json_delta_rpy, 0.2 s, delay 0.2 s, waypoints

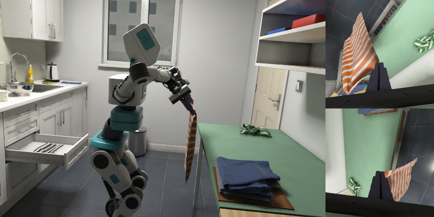R 468 -174 1026, 63 13 -76, -77 3 -64, 2. L 465 133 1043, 58 -31 -76, 67 71 22, 2. Base. Camera 365 -1691 1353, -5 98 -20, 100 7 7

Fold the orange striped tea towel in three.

{"right": {"position": {"x": 0.3, "y": -4.0, "z": 14.0}, "rotation": {"roll": -2.9, "pitch": -2.0, "yaw": -1.9}, "grip": 0.00}, "left": {"position": {"x": 3.7, "y": 1.3, "z": -4.6}, "rotation": {"roll": 0.7, "pitch": -1.6, "yaw": -4.0}, "grip": 0.00}}
